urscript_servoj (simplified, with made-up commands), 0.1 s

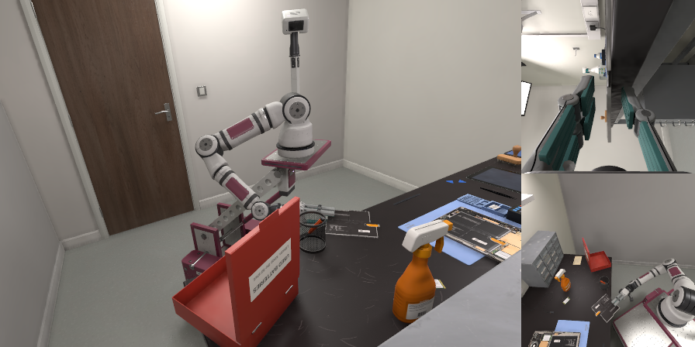R joints 145 105 44 117 10 37 -55, 435 -263 863, 98 22 0, 0 1 -100, 30. Torso joints 494. Camera 681 -1132 1413, -47 80 -38, 88 48 -8
servoj([2.5299, 1.8411, 0.7599, 2.0366, 0.1790, 0.6496, -0.9687])
rq_move(192)
set_torso([0.494])

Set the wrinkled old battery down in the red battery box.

servoj([2.5311, 1.8463, 0.7602, 2.0310, 0.1780, 0.6573, -0.9713])
rq_move(253)
